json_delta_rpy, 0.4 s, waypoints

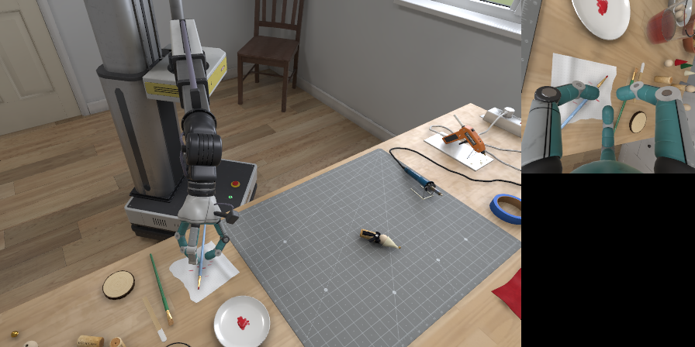R 367 -774 809, 7 -58 -81, -81 -51 29, 28, tips 0 -22 133, 19 11 132, -19 11 133. Camera 582 -1155 1437, -15 74 -66, 98 21 2

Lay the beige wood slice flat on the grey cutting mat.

{"arm": {"position": {"x": -4.4, "y": -2.2, "z": 8.5}, "rotation": {"roll": -0.3, "pitch": 0.0, "yaw": 1.0}, "thumb": {"thumb_x": 0.0, "thumb_y": -0.4, "thumb_z": 0.0}, "index": {"index_x": -0.1, "index_y": 0.2, "index_z": 0.2}, "middle": {"middle_x": -0.2, "middle_y": 0.0, "middle_z": -0.1}}}
